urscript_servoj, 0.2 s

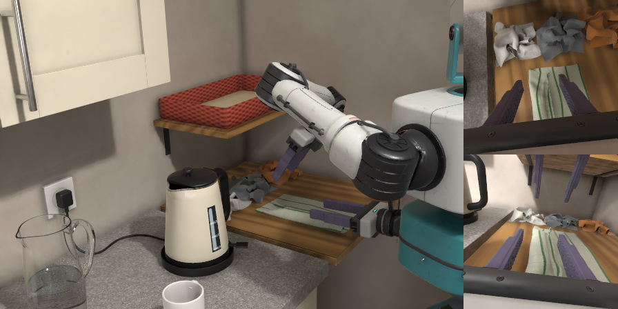R joints 9 23 -59 109 -63 -38 -98, 491 15 52, 91 40 -5, 40 -92 -1, 67. L joints 107 4 -117 77 -100 72 99, 617 49 130, 50 22 -84, 40 -92 0, 70. Torso joints 403. Base. Camera -550 855 672, 83 -45 -33, -49 -87 -4
servoj([0.1503, 0.4074, -1.0337, 1.8966, -1.0963, -0.6580, -1.7026]) # right
rq_move(122) # right
servoj([1.8749, 0.0620, -2.0483, 1.3373, -1.7512, 1.2602, 1.7352]) # left
rq_move(115) # left
set_torso([0.403])
set_base([0.000, 0.000, 0.0000])

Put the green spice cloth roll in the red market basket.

servoj([0.1276, 0.3878, -1.0246, 1.8216, -1.2486, -0.6219, -1.5738]) # right
rq_move(132) # right
set_base([0.000, 0.000, -0.0001])
